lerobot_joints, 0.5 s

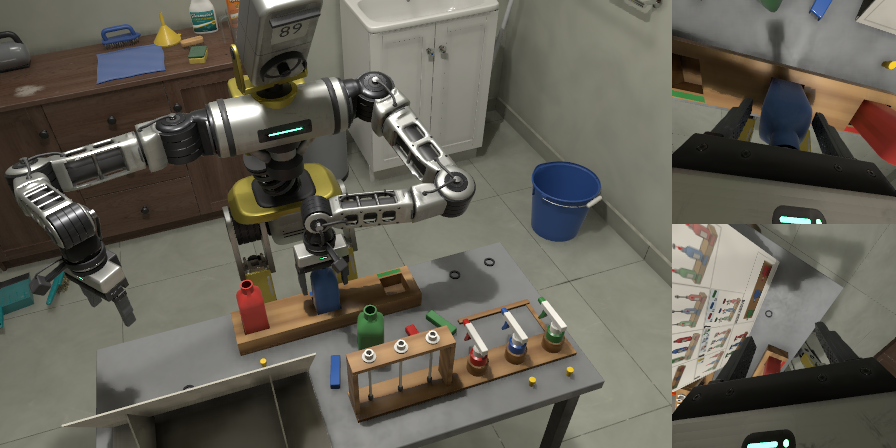R joints 92 82 -77 108 -85 104 -104, 369 -410 280, 0 0 -100, -76 -65 -1, 84. L joints 70 19 -90 118 70 -94 98, 297 11 112, 0 0 -100, 0 -100 0, 84. Torso joints 417. Base. Camera 1184 -170 1101, -72 18 -67, 29 95 -6
{"right_j1.pos": 92.2, "right_j2.pos": 82.4, "right_j3.pos": -77.4, "right_j4.pos": 107.6, "right_j5.pos": -85.0, "right_j6.pos": 103.7, "right_j7.pos": -104.4, "right_grip.pos": 76, "left_j1.pos": 69.7, "left_j2.pos": 18.5, "left_j3.pos": -89.6, "left_j4.pos": 117.6, "left_j5.pos": 70.3, "left_j6.pos": -93.6, "left_j7.pos": 98.3, "left_grip.pos": 76, "t1.pos": 416.6, "forward.pos": 0.0, "left.pos": 0.0, "turn_left.pos": 0.0}

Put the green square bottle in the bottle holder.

{"right_j1.pos": 92.2, "right_j2.pos": 82.4, "right_j3.pos": -77.4, "right_j4.pos": 107.5, "right_j5.pos": -85.0, "right_j6.pos": 103.7, "right_j7.pos": -104.4, "right_grip.pos": 76, "left_j1.pos": 76.1, "left_j2.pos": 15.7, "left_j3.pos": -80.4, "left_j4.pos": 112.1, "left_j5.pos": 79.7, "left_j6.pos": -100.3, "left_j7.pos": 105.9, "left_grip.pos": 76, "t1.pos": 416.5, "forward.pos": -0.2, "left.pos": 0.0, "turn_left.pos": 0.0}
